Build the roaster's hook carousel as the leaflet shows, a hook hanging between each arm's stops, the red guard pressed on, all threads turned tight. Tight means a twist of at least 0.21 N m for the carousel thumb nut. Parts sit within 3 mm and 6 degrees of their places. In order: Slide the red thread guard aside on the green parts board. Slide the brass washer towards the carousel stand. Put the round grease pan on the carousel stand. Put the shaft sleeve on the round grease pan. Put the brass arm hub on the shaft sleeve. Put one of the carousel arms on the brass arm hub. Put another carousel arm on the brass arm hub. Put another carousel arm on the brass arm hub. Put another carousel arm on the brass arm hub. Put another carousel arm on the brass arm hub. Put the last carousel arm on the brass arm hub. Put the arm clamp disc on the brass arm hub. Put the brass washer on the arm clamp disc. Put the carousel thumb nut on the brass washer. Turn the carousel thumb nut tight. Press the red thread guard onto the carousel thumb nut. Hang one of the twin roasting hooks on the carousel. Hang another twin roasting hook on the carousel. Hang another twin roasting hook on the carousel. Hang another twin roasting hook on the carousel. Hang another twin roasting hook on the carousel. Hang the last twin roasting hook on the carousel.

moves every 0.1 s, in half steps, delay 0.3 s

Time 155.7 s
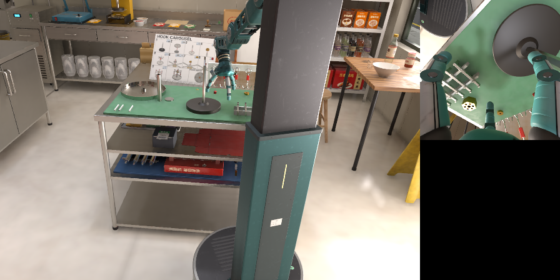C529 R521660662500600500470500595148t500416653i573542653m427542653e532577620

hold
R509498507502512500500t500506500i495497500m505497500
R522496520506532499500t500512500i490494500m510494500
R534490532510554501500t500511500i490494500m510494500
R537482542515570504500t500509500i491495500m509495500
R533474545515576508500t500506500i491495500m509495500
R525466541514574513500t500505500i491495500m509495500
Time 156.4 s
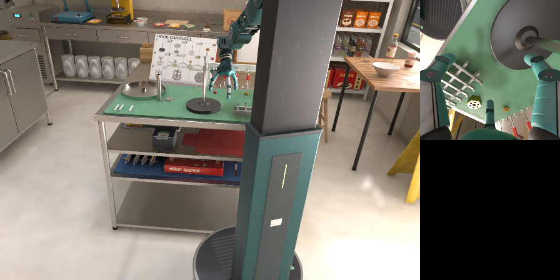C529 R524659665501600503486497599133t500425653i565537653m435537653e534577620

R512458537512568513500t500505500i491495500m509495500
R501452528511562509500t500507500i491495500m509495500
R492444521511556507500t500508500i490494500m510494500
R488438515511554507500t500508500i490494500m510494500
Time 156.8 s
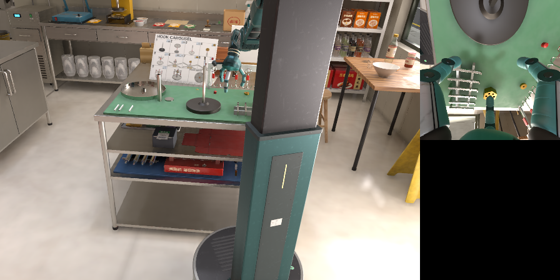C529 R531653674499599513541488590111t500434653i554531653m446531653e543582618

R483434510511552507500t500508500i490494500m510494500
R478432504511550507500t500508500i490494500m510494500
R476430503511550509500t500508500i489494500m511494500
R472430501512552513500t500510500i489494500m511494500
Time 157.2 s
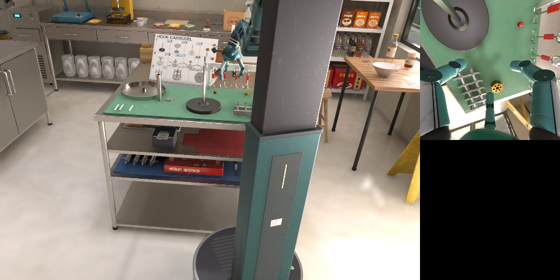C529 R529640679501598522575485564086t500443653i542524653m458524653e546588613

R465432494512550519500t500512500i495497500m505497500
R457434491513550523500t500512500i495497500m505497500
R450440490513550525500t500512500
R442444486511548529500t500507498i489494497m511494497
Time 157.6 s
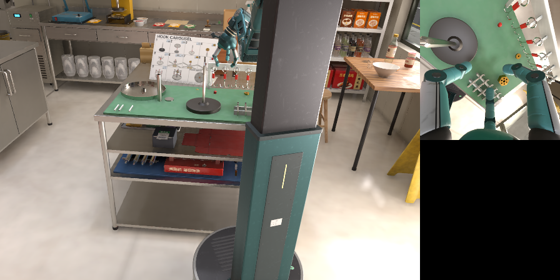C529 R523624680503596529595488529060t500455653i530517653m470517653e545593608

R436450483510548537500t500503500i499500500m501500500
R428456482509548543500t500502500i502501500m498501500
R432468486507542542500
R440484489504532538500
